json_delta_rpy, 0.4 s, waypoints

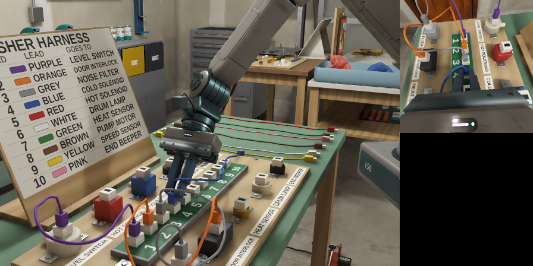R 651 120 64, 36 57 -74, 85 -53 0, 13. Base. Camera 672 871 417, -9 -95 -30, -100 9 0

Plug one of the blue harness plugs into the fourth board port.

{"arm": {"position": {"x": 1.6, "y": 3.2, "z": -12.9}, "rotation": {"roll": -0.5, "pitch": 0.7, "yaw": -0.1}, "grip": 0.00}}
